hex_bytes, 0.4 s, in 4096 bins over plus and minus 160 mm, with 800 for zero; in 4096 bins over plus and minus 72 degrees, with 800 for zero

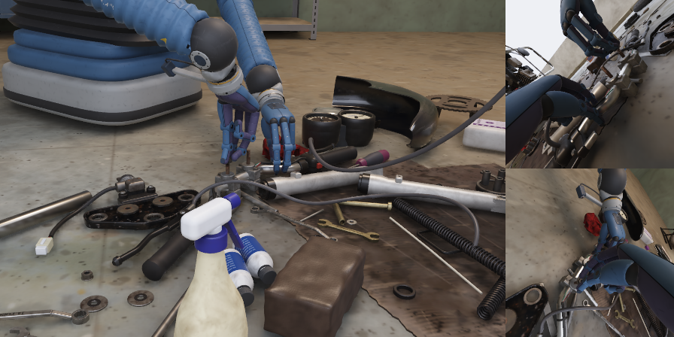R -38 345 950, -9 99 -7, 58 11 81, 8, tips 13 29 144, 23 52 141, 6 51 140, -9 32 66. L 65 407 1050, 11 90 -43, -23 44 87, 19, tips 14 -24 145, 23 -58 143, 5 -58 143, -9 -35 58. Camera 442, 1 37 93, 100 -3 0

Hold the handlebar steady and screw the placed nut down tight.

8038058017FD861BDBFFF8008008007FE7EC7FD80080080080080D7CD8057FE802800800800F78800800800800800800800800800800800800
